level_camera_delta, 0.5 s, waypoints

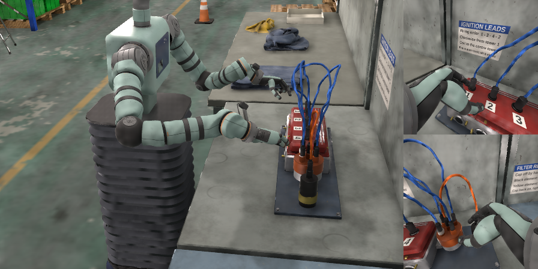R 220 712 1354, 46 63 62, 81 -2 -58, 21, tips 13 16 105, 13 63 106, 6 36 62. L 300 724 1775, 45 60 -66, -83 0 -56, 26, tips 12 -13 104, 12 -66 105, 6 -37 62. Base. Camera 1729, -2 45 89, 100 4 0

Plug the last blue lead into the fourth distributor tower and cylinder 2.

R456484490501500500511t500493499i500507500m500500500 L457484524500500500506t500505500i500496500m500500499 B500500500
